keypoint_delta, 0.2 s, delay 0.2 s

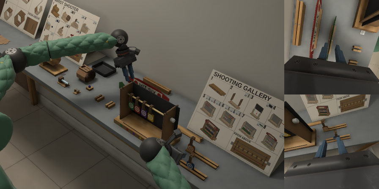R 185 991 1005, 54 60 59, 73 0 -68, 32. L -18 1020 1557, 28 93 -25, -68 0 -73, 24. Base. Camera 1124, 3 58 81, 100 -4 0

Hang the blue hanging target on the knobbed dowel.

R531526504500500499500500499 L500501501501500500501500500 B500500500
